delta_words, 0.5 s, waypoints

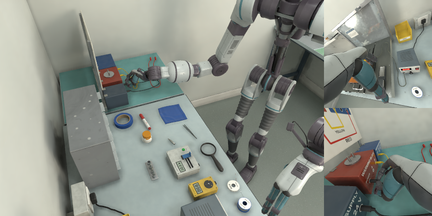R -262 1052 1346, -70 70 -18, -25 0 97, 0, tips 24 45 134, 28 69 137, 9 55 80. L 363 769 388, 0 100 0, 70 0 71, 119, tips 21 13 152, 30 -130 154, 6 -130 154. Base. Camera 1088, -1 69 73, 100 2 0

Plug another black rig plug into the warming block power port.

R up 1 tipaway 0 open 4t500495500i498507498m500499512 L up 1 tipaway 0i500500500m500500500
